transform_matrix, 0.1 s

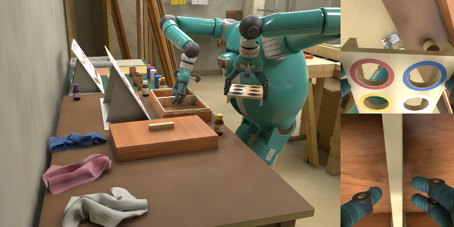R 412 25 45, 31 0 -95, 0 100 0, 35, tips 0 -27 145, 12 25 146, -12 25 146. L 268 424 181, -14 -25 -96, 87 -49 1, 111, tips 0 65 146, 12 -63 147, -12 -63 147. Base. Camera 779 1414 502, -22 -91 -34, -97 24 0
right matrix: -0.951 -0.004 0.309 0.412 -0.004 1.000 -0.001 0.025 -0.309 -0.002 -0.951 0.045; gripper: 0.035; thumb: 0.000 -0.027 0.145; index: 0.012 0.025 0.146; middle: -0.012 0.025 0.146
left matrix: 0.474 0.870 -0.135 0.268 0.832 -0.493 -0.255 0.424 -0.288 0.008 -0.957 0.181; gripper: 0.111; thumb: 0.000 0.065 0.146; index: 0.012 -0.063 0.147; middle: -0.012 -0.063 0.147
base: 0.000 0.000 0.000

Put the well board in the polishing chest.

right gripper: 0.039; thumb: 0.000 -0.029 0.145; index: 0.012 0.028 0.146; middle: -0.012 0.027 0.146
left matrix: 0.474 0.870 -0.136 0.268 0.831 -0.493 -0.256 0.424 -0.290 0.008 -0.957 0.181; gripper: 0.097; thumb: 0.000 0.039 0.148; index: 0.012 -0.041 0.149; middle: -0.012 -0.041 0.149
